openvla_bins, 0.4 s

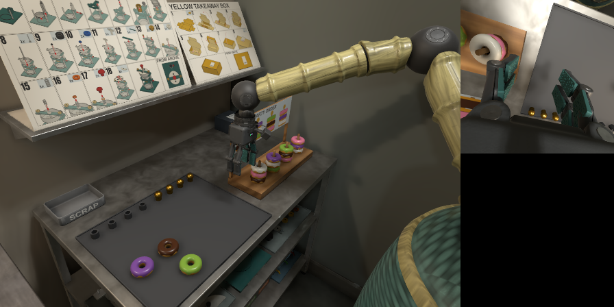R 37 35 957, -4 87 49, -63 36 -69, 70. Base. Camera 647, 4 -87 -49

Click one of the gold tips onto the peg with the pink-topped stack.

66 133 145 128 128 128 158 128 128 128
